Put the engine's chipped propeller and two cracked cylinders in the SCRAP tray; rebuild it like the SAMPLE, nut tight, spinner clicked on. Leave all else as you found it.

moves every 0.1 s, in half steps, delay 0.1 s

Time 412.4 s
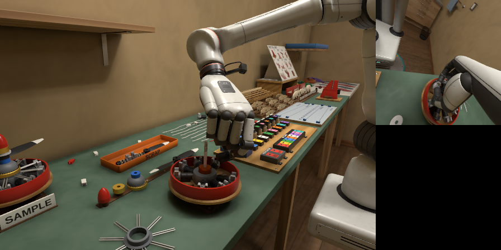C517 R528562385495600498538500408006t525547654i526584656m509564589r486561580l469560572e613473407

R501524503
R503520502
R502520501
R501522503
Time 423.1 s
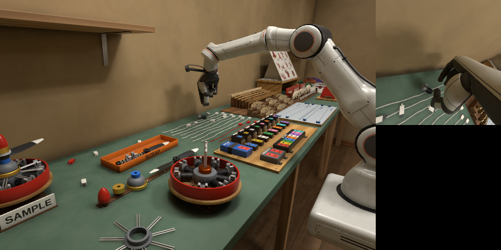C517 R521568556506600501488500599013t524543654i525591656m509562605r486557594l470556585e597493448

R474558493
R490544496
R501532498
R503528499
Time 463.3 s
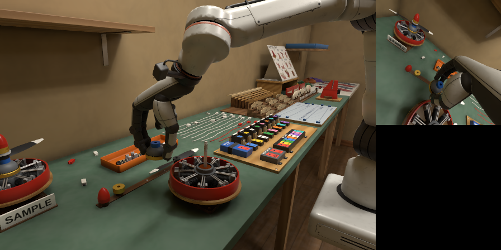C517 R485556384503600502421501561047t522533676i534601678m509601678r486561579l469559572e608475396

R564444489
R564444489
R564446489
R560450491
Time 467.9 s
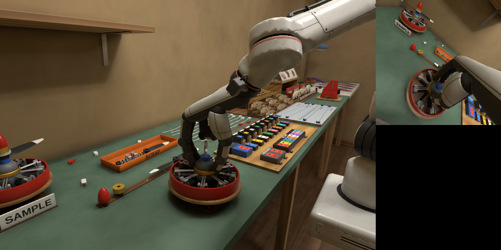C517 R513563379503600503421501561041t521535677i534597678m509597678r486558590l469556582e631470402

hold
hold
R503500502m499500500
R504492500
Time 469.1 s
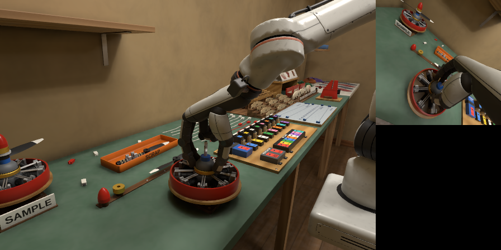C517 R513563378503600503421500561042t521535677i533597678m509598678r486557594l470556585e631470402

R504508500
R503500502
R502490504
Ri500499501m500497500
R499498502
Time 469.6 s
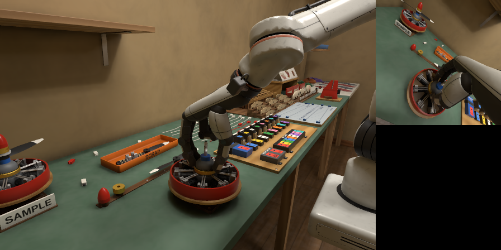C517 R513562379503600503421501561041t521536677i533598678m509598678r486557594l470556585e631470402

R499508502i500498500
R500514500m500498499
R502512501
hold
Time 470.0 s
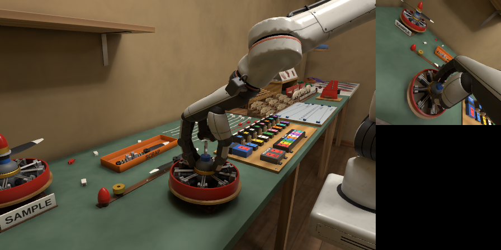C517 R513563379503600503421501561040t521535677i533597678m509596678r486557594l470556585e630470401

hold
R506500502
R506492502t501502500
R506494502i500499500m501499500
R506498502
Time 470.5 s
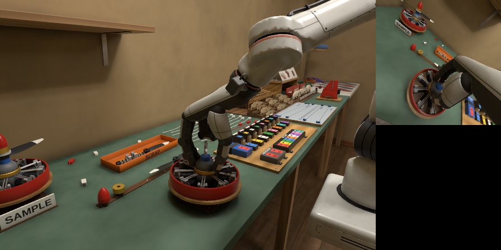C517 R513562379504600503421501561040t521535677i534597678m509597678r486557594l470556585e631470402

R506508502i500499499
R504514500t500499500i500499499m500498499
R504514500m499498499
hold
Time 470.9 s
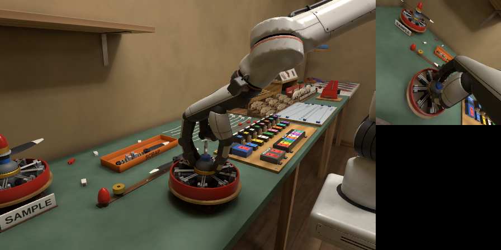C517 R514563379503600503421501561040t521536677i534597678m510597678r486557594l470556585e631470402

Rt500501500
hold
R506506502t500497500i500503500m500503500
R506486502t500492500i499508500m500508500
R503460502t500491500i499509501m500509501
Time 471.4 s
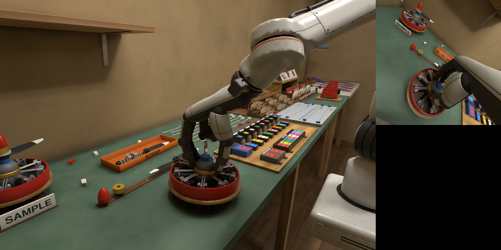C517 R514563379503600503421501561045t521533677i534600678m509599677r486557594l470556585e631470402

R501428503t500496500
R500410504i500501500m500501500
R493410519i500498500
R484426540m500499500
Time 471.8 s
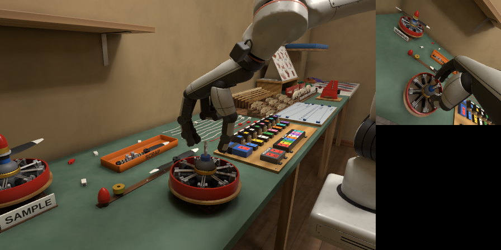C517 R514548379503600503421501561058t521527677i533606678m509606678r486557594l470556585e634470403

R475480562499500502500
R468538577
R465566584499500502500
R465570584
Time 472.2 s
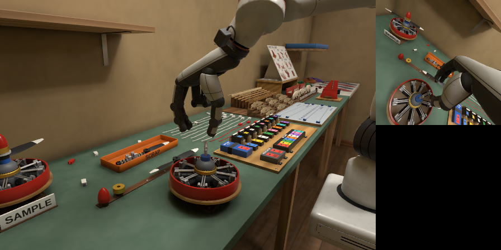C517 R508547393503600502421501561057t521527677i533605678m509606678r486557594l470556585e634470404

R467570586500500504500
R467570581
R467568581500502504500
R469564575500502504500
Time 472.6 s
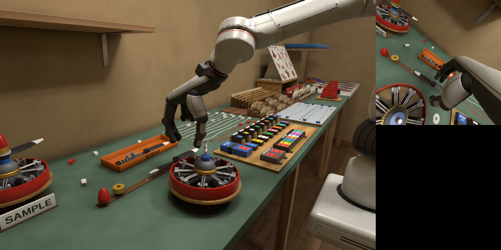C517 R500561410502600501421501561057t521527677i533605678m509605678r486557594l470556585e628470404

R479556558
R488546537500500504500
R495526518
hold
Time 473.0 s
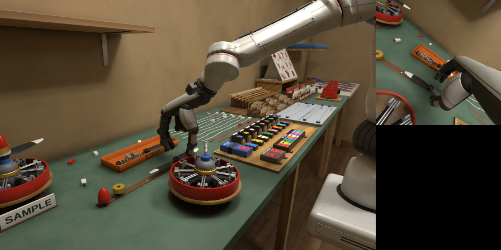C517 R495572421501600499421501561057t521527677i533605678m509605678r486557594l470556585e621471405

hold
hold
hold
hold
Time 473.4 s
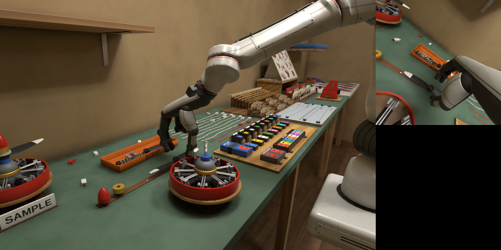C517 R495573421500600500421500561057t521527677i533605678m509605678r486557594l470556585e620471405

hold
R497510493t500505500i500494500m500495500
R493520488
R495528490t500505500i500495500m500495500
R499524497t501500500m500499500
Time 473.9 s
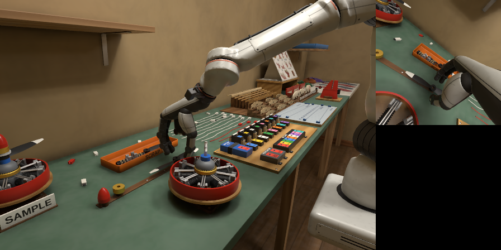C517 R494575420500600500421500561049t521531677i533600678m509602678r486557594l470556585e619472405

R503516499t501504499i500497499m500498499r500500499l501500499
Rt500502500i501500500m500498500r499500500l500499500
Ri500499500m500499500r499500500
Rt500504499i500498499m500498499r500501498l500500498
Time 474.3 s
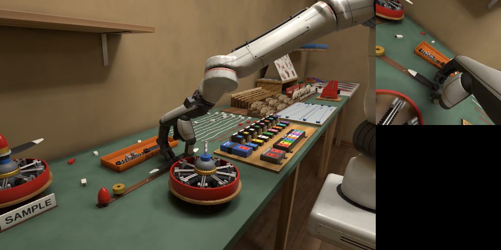C517 R494579419500600500421500561043t522534676i534598678m509598678r486557593l470555584e617472405

Rt500502500i500497500m500498500r501500500l501500500
Rt500507500i500492500m500492500
R502498501t500509501i500490501m500490501
Rt500510500i500488500m500489500
Rt500510500i500494500m500495500
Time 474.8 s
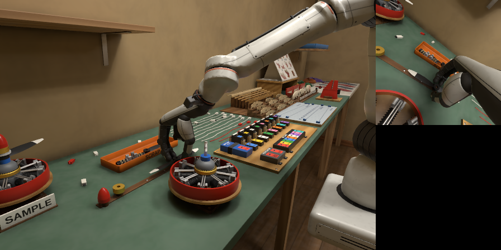C517 R494579419500600500421500561027t522541677i534589678m509591678r486557593l470555584e617472405

Rt500504500i500496500m500495500
Rt500502499i499497499m500499499
Rt501506497i499494498m500496498r499501497l500501497
Rt501510497i499494498m500496498r500500496l501500496
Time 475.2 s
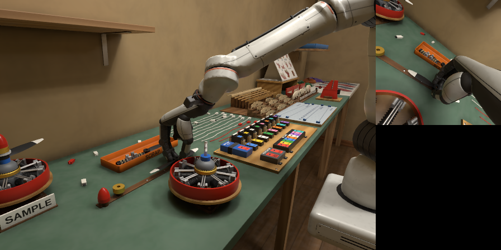C517 R494579419500600500421500561017t521546677i534584679m509585678r486557593l470555584e617472405

R502496501r500500496l501501496
R502494501i499494498r500500496l501501496
R502492501m500495498r500500496l501501496
R502488501r500501496l500501497
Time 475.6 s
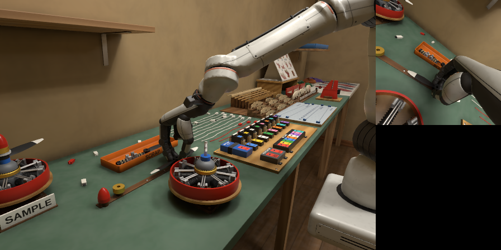C517 R494578419500600500421500561015t522547676i534583678m509584678r486557588l470556579e617472405

R502480501r500501496l500501497
R502474501
R504470500t501510497r499501496l500501497
R503472499
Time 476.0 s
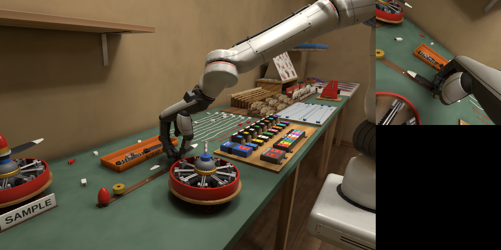C517 R493575419500600500421500561015t521547676i534582678m509584677r486558583l470558575e618472405

R502482501
Rr500502498l500501499
hold
hold
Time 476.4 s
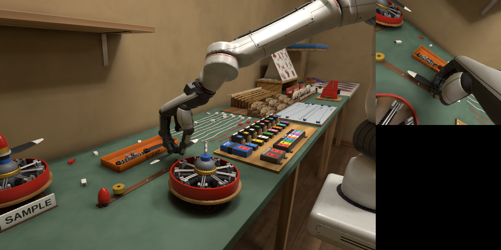C517 R494571419500600500421500561015t521547676i534582678m509584677r486558581l469559573e620472405

R514480478
R526460455
R536446440t502510497r499501500
R540444433t502512497i499493498
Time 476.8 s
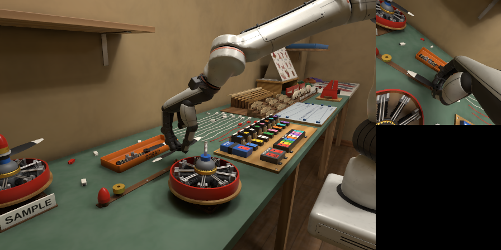C517 R497566413499600500421500561015t522547676i534582678m509584677r486560580l469559572e623471404

R541442432t502513497i498492498m499494498
R540444433t502514496
R541442432499500497500i498492497
R541442432
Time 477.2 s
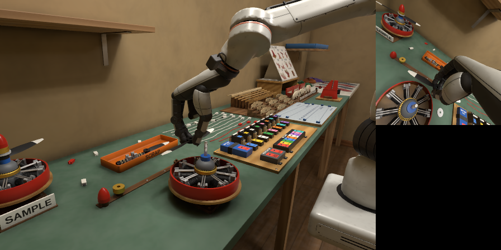C517 R505554398499600500421499561014t522548676i534582679m508584678r485561580l469559572e633470404

R538444434
R536452440
R527460453
R522470466
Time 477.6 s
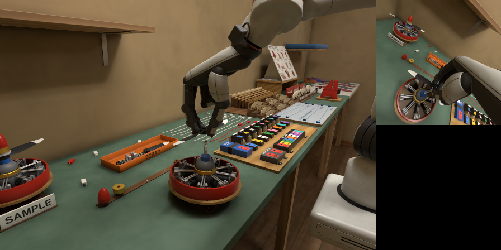C517 R513543385499600501421499561014t522548676i534582678m508584678r485561580l469559572e638470405

R511484483
R506494494
hold
hold
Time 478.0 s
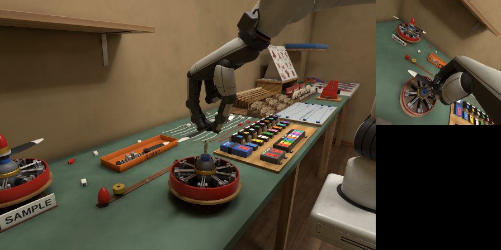C517 R515540381500600500421500561014t522548676i534582678m508584678r485561580l469559572e639470405

hold
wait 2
R494510494
R488522485
R491528487
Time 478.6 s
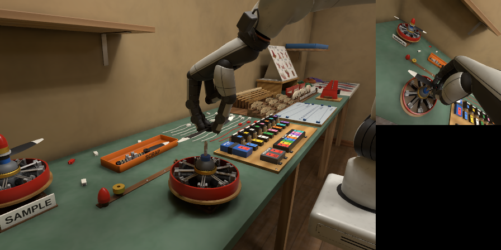C517 R515541381500600500421500561014t522548676i534582678m508584678r485561580l469559572e638470405

R498524496
R502518501
R503516502
R502510501
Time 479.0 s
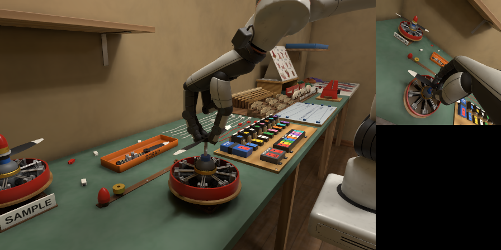C517 R513546379501600500421500561014t522548676i534582678m508584678r485561580l469559572e636470404

Rt501513496
hold
hold
R502510501
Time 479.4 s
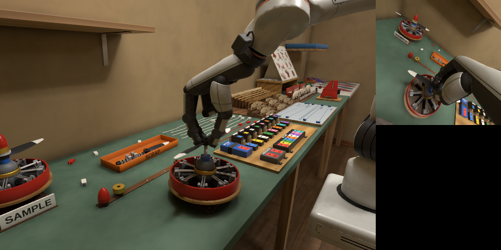C517 R513548379500600500421500561014t522548676i534582678m508584678r485561580l469559572e636470404

R502520501
R502524501
R502522501
hold
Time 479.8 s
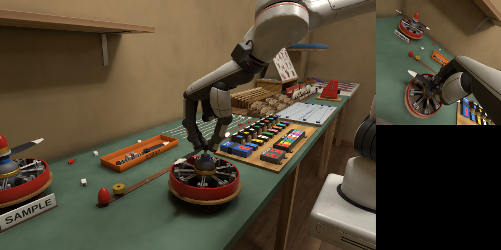C517 R513552379500600500421500561014t522548676i534582678m508584678r485561580l469559572e635470404

R502502501
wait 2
Rt500507498i499496499m500497499
Rt500499500i500499500m500499500
Ri500501500m500501500
Rt500499500i500502500m500502500
Rt500498500i500502500m500502500
Rt500497500i500502500m500503500
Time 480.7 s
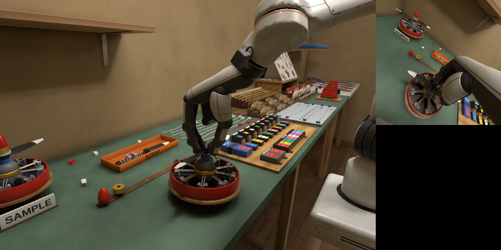C517 R513553379500600500421500561018t521546676i534584678m508585678r485561580l469559572e635470404

Ri500502500
Rt500501500r500500501l500500501
R502494501499500502500t500501500i500503500m500501500r500498506l500500504
R503486502500500504500r500498505l501497507
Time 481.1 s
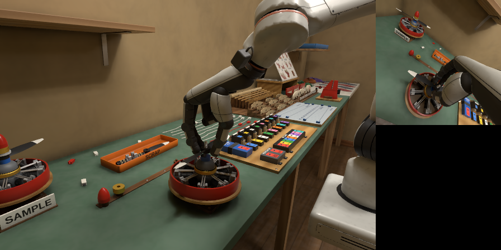C517 R513553379500600500421500561023t521543676i534586678m508588678r485561580l469559573e635470404

R505480503498500506500r500498509l501498504
R508478503497500508500l501497505
R506484502498500506500r500499506l501498504
R504492500r500500503l501498504
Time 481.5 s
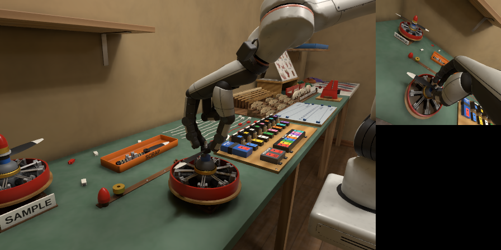C517 R514550379496600499421498561024t521544676i534589678m508589678r486557590l469557580e638470405

Rr500500502l501500503
hold
Rr500500501
Rt500504500i500494499m500495500
hold
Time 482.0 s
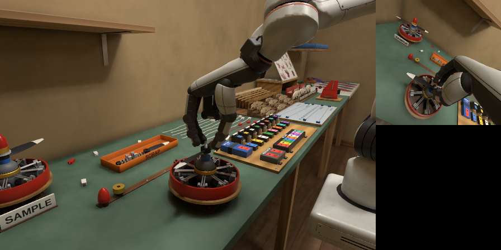C517 R514549379495600499421497561024t521544676i534589678m508589678r486557593l470555584e639470405

Rt500504500i500495500m500495500
Rt500503500i500496500m501495500
Rt500503500i500496500m501495500
Rt500503500i500495500m500495500
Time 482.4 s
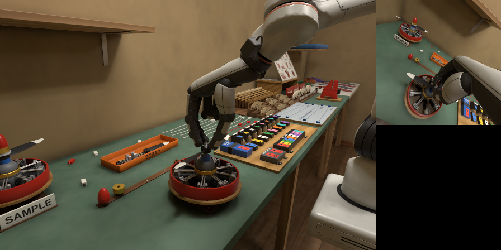C517 R514549379495600499421497561012t521549676i534582678m509582678r486557594l470555584e639470405

Rt500504500i500496500m500495500
Rt500504500i500495500m500501500
Rt500504500i500495500m500502500
Rt500504500
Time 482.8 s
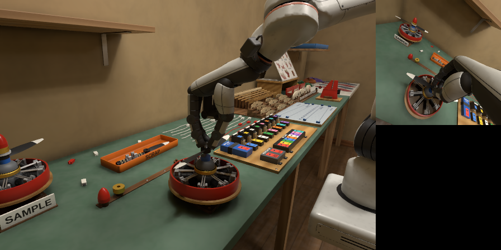C517 R514549379495600499421497561002t522554676i534576678m509577678r486557594l470555584e639470405

R502504501t500504500
R502512501t500504500
R502520501t500502499i499498499m500498499r500500499
R503530502t500506498i499496499m500496499r500500496l500501497
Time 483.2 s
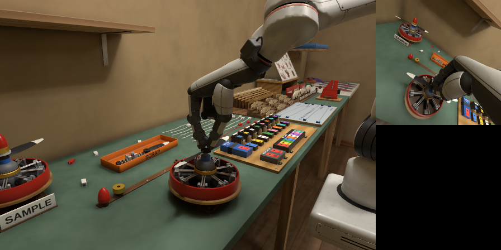C517 R514550379495600499421496561000t522557677i534573678m509579678r486557594l470555584e639470405

R503538502t501509496i498495498m500495498l501501496
R503546502t501509497r500500496l501501496
R506546502r500500496l501501496
R506540502r500501496
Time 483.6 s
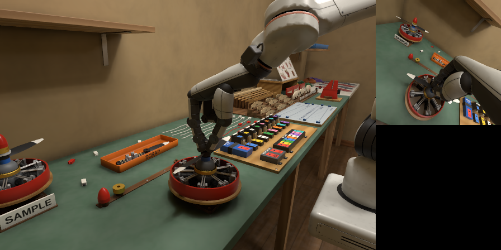C517 R514552379493600499421495561000t521556676i533572678m509575675r486557590l470556581e639470405

R506534502r500501496l500501497
R506520502m500499501r500501496l500501497
R506508502
R503498502r500501496l500501497
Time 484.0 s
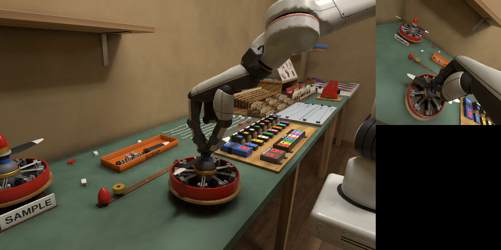C517 R514552379493600499421495561000t522557676i533572678m509575675r486558584l470558576e639470405

R503492502l500501497
R502492504r499501497
Rr499502498
hold
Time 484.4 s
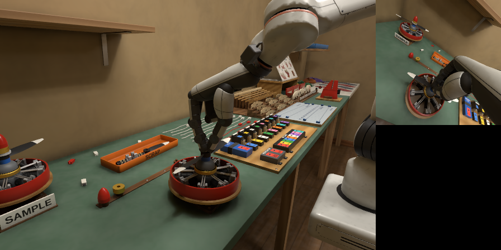C517 R514551379495600499421497561000t522559676i533571677m509575677r486559580l469559573e639470405

hold
R500476504t501505498i500498499m500500499r500501501l500500501
R500456504t500496500i501507501m500507501r500500504l502497503
R498452503500500496500t500485501i502513501m500515502r500497512l501498506
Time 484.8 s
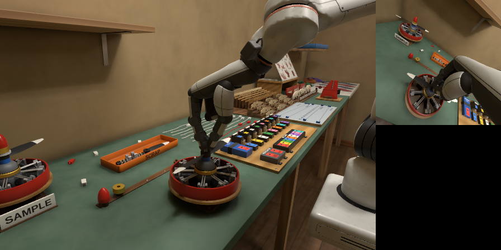C517 R514549379495600499421497561000t522559675i533570677m509575676r486561580l469559573e639470405

R499464502502500489500t500482501i501519501m500515501r500498507l501498507
R498482499t500487501i500515500l500499505
Rm500504500r500500503
Rl500500502
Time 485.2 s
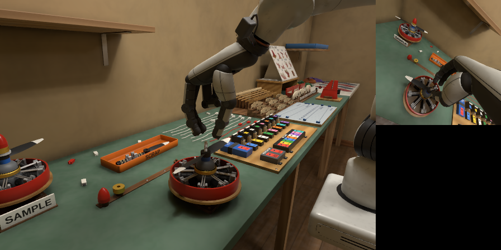C517 R514542379500600500421500561028t521542676i534591678m509591677r486558589l469556581e637470405

Rr500500503l501500502
Rr500500502l501500502
Rt499494501i499508502m499495497
Rt499477503i496526504m498478480
Rt500459501i492542501m499469453r500499501l500500501
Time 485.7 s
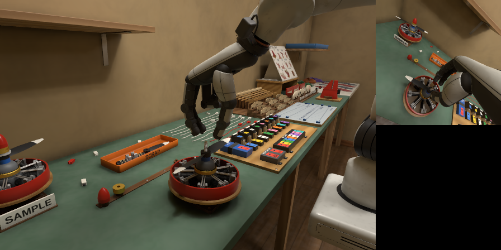C517 R514542379500600500421500561032t521539677i534595678m509591677r486558593l470556583e637470405

Rt501457498i493543496m501477445
Rt501468496i492527495m501496458
Rm501501478l501500501
Ri497503499m500501490
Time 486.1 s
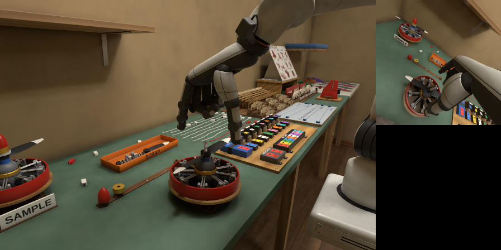C517 R514542379500600500421500561092t521490677i525646677m508560615r486557594l469556584e637470405

hold
R503502507t500506501i500498501
R510518525500502500500t500512501i500492502
R519538548t500515501i500489502
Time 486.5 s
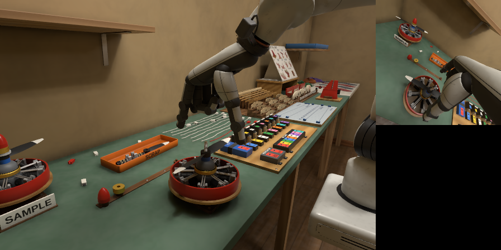C517 R514543379500600500421500561097t522487676i522648676m508561606r486557594l470556585e638470405

R526552564500504500500t499512500i499489501
R530556572500504500500t499512500i499489500
R529558573500506500500t500512500i500490500
R531560574t500513500i500490500
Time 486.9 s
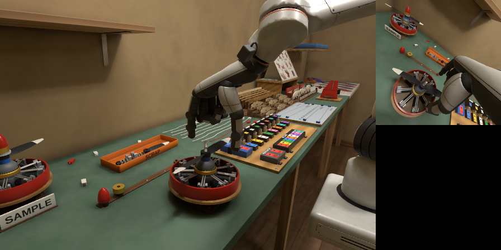C517 R519553391500600499422500563071t521505677i521632679m508561606r486557594l470556585e644470407

R529560573502504501500t500511500i500490500
R529560573502506501500t500509497i500490500
R528556568502506501500t500508492i500490498
R526550564t501509484i500489490
